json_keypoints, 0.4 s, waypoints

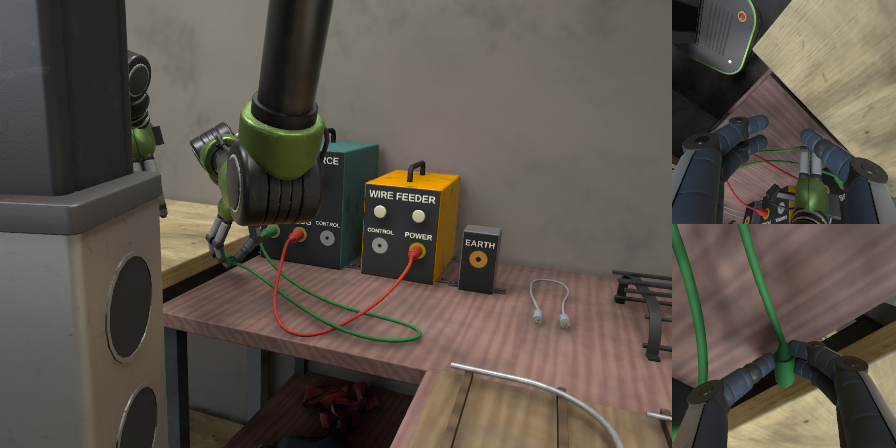R 588 -16 897, 10 21 -97, -67 74 9, 12, tips 0 -16 143, 12 11 146, -12 15 146. L 455 84 1023, 8 -19 -98, 92 39 1, 33, tips 0 26 145, 12 -24 147, -12 -24 147. Base. Camera -425 -260 1219, 97 4 -23, 5 -100 4
{"right": {"points": [575.8, -40.5, 1013.7, 599.1, -27.5, 895.6, 577.7, -3.7, 898.4], "thumb": [0.0, -16.0, 142.8], "index": [11.5, 11.5, 145.7], "middle": [-11.5, 15.0, 145.6]}, "left": {"points": [445.0, 107.1, 1140.7, 479.5, 94.6, 1023.5, 430.9, 74.3, 1023.2], "thumb": [0.0, 25.8, 145.5], "index": [11.5, -24.0, 146.5], "middle": [-11.5, -24.0, 146.5]}, "base": [0.0, 0.0, 0.000]}

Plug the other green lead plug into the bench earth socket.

{"right": {"points": [535.7, -56.5, 1061.7, 560.5, -48.0, 944.2, 554.2, -29.1, 945.9], "thumb": [0.0, 21.0, 117.8], "index": [11.5, -22.5, 124.7], "middle": [-11.5, -19.0, 125.6]}, "left": {"points": [444.9, 107.0, 1140.7, 479.5, 94.6, 1023.4, 430.8, 74.2, 1023.1], "thumb": [0.0, 26.0, 144.8], "index": [11.5, -24.8, 146.3], "middle": [-11.5, -24.8, 146.3]}, "base": [-0.1, 0.0, 0.000]}
